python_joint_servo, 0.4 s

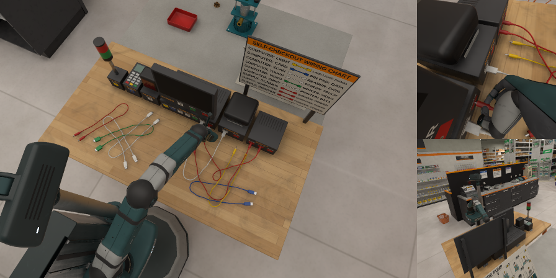R joints -82 50 70 38 105, 125 712 882, -52 51 -69, 77 -7 -63, 0, tips 17 35 107, 19 55 108, 6 46 62. Torso joints 570. Base. Camera 344 263 2088, -15 31 -94, 91 42 0
arm.servo_j([-1.440, 0.878, 1.230, 0.662, 1.828])
arm.gripper.move(0.000)
arm.move_thumb(0.017, 0.035, 0.107)
arm.move_index(0.019, 0.055, 0.108)
arm.move_middle(0.006, 0.046, 0.062)
torso.move(0.570)
base.move(0.000, 0.000, 0.000)

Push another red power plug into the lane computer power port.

arm.servo_j([-1.442, 0.911, 1.165, 0.693, 1.830])
arm.move_thumb(0.023, 0.064, 0.085)
arm.move_index(0.026, 0.029, 0.085)
